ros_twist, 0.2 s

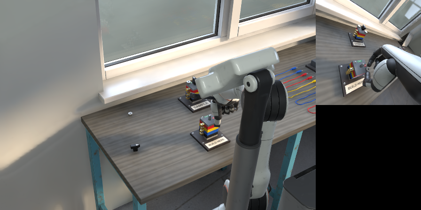R 497 -237 95, 2 -4 -100, 72 -69 4, 10, tips 23 44 155, 28 87 157, 9 63 98, -14 59 89, -30 58 79. Base. Camera -514 642 1128, 70 -41 -59, -50 -86 0

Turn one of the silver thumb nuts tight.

twist: {linear: {x: 0.000, y: 0.000, z: 0.000}, angular: {x: 0.00, y: 0.00, z: 0.00}}
gripper: {position: 0.002}
thumb: {thumb_x: -0.045, thumb_y: 0.028, thumb_z: 0.000}
index: {index_x: 0.043, index_y: -0.027, index_z: -0.001}
middle: {middle_x: 0.000, middle_y: 0.000, middle_z: 0.000}
ring: {ring_x: 0.000, ring_y: 0.000, ring_z: 0.000}
little: {little_x: 0.000, little_y: 0.000, little_z: 0.000}
cmd_vel: {linear: {x: 0.000, y: 0.000}, angular: {z: 0.00}}
